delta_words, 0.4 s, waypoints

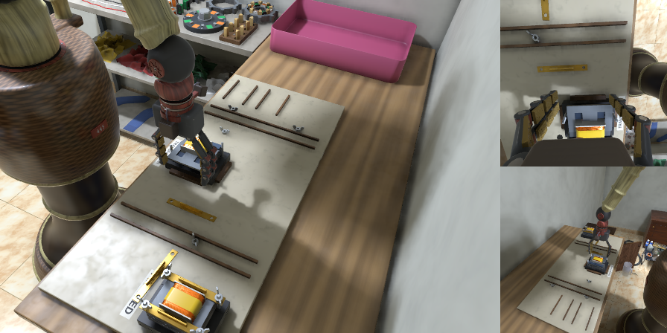R -122 619 586, 0 100 0, -91 0 42, 106. Base. Camera 692, 3 72 69, 100 -4 0

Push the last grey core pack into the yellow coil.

R right 44 near 15 tipaway 0 B500500500
